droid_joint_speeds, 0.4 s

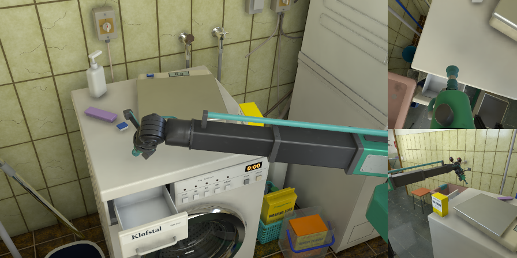R joints -71 96 190 190 -28 -74 38, 437 846 1115, 54 20 -82, 54 -83 16, 40. Torso joints 686. Camera -473 951 1914, 75 -24 -62, -30 -95 1

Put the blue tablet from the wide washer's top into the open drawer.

[0.32, 0.02, 0.088, 0.088, 0.58, -0.29, -0.65, 0.00, 0.000]
